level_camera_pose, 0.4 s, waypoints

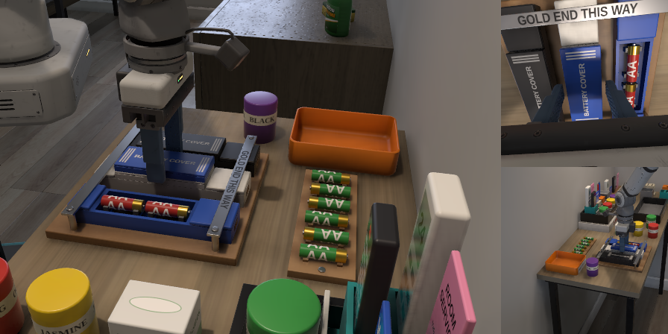R -97 321 526, 0 100 0, -19 0 -98, 56. Camera 376, 1 53 85, 100 -2 0
R476580381500600500481500402056

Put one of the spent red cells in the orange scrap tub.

R475578381500600500482500402056
